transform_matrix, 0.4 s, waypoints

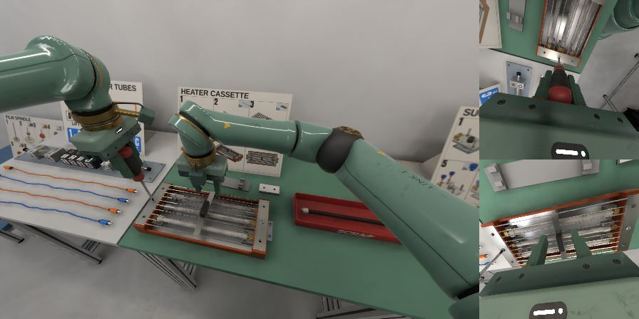R 453 41 102, 1 1 -100, -30 -95 -1, 46. L 476 212 194, -1 1 -100, -96 26 1, 29. Base. Head -8 43. Camera 172 -11 471, 73 -10 -68, -13 -99 0
right matrix: 0.952 -0.305 0.006 0.453 -0.305 -0.952 0.006 0.041 0.003 -0.008 -1.000 0.102; gripper: 0.046
left matrix: -0.263 -0.965 -0.006 0.476 -0.965 0.263 0.005 0.212 -0.004 0.007 -1.000 0.194; gripper: 0.029
base: 0.000 0.000 0.000
head: -0.132 0.746

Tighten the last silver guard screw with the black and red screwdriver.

right matrix: 0.952 -0.305 0.005 0.453 -0.305 -0.952 0.006 0.041 0.003 -0.007 -1.000 0.102
left matrix: -0.934 -0.356 -0.002 0.476 -0.356 0.934 0.003 0.212 0.000 0.004 -1.000 0.190; gripper: 0.000
head: -0.129 0.746
